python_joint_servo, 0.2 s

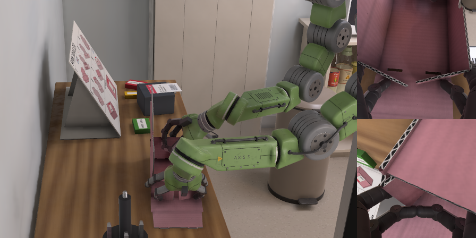R joints -32 -21 43 75 -21 -86 -35, 540 -109 51, 69 -37 -63, 7 89 -45, 20, tips 19 -15 130, 18 21 129, -18 6 127, -18 -6 127. L joints 8 2 43 48 80 -121 35, 528 103 29, -1 -63 -78, -100 2 -1, 126, tips 17 75 147, 18 -80 144, -18 -49 147, -18 47 146. Torso joints 701. Base. Camera 726 1344 866, -14 -88 -45, -99 14 3
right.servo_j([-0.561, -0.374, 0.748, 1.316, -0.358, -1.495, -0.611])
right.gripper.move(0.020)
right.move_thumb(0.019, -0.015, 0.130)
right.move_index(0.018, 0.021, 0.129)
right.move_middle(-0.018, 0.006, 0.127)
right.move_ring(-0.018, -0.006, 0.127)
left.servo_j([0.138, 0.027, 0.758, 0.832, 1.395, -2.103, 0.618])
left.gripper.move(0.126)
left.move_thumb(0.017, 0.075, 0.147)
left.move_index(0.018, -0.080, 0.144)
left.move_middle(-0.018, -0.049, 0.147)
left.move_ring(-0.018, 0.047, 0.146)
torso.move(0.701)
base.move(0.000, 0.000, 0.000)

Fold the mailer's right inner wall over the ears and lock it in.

right.servo_j([-0.561, -0.366, 0.744, 1.308, -0.367, -1.495, -0.610])
right.gripper.move(0.005)
right.move_thumb(0.019, 0.000, 0.121)
right.move_index(0.018, -0.001, 0.119)
right.move_middle(-0.018, -0.005, 0.119)
right.move_ring(-0.018, 0.004, 0.119)
left.servo_j([0.136, 0.028, 0.727, 0.829, 1.380, -2.076, 0.580])
left.move_thumb(0.021, 0.080, 0.145)
left.move_index(0.018, -0.071, 0.148)
left.move_middle(-0.018, -0.050, 0.145)
left.move_ring(-0.018, 0.054, 0.147)
torso.move(0.700)
